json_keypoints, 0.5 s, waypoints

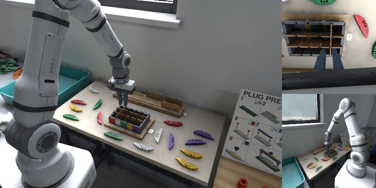R 466 -100 106, 0 0 -100, 6 100 0, 15. Base. Camera -243 -420 688, 78 25 -57, 31 -95 0
{"arm": {"points": [466.1, -100.5, 225.7, 465.2, -117.8, 105.7, 467.2, -83.0, 105.7]}, "base": [0.0, 0.0, 0.000]}

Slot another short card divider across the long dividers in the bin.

{"arm": {"points": [543.7, -146.8, 230.8, 554.5, -163.4, 110.7, 533.1, -129.7, 110.8]}, "base": [0.1, 0.0, 0.000]}
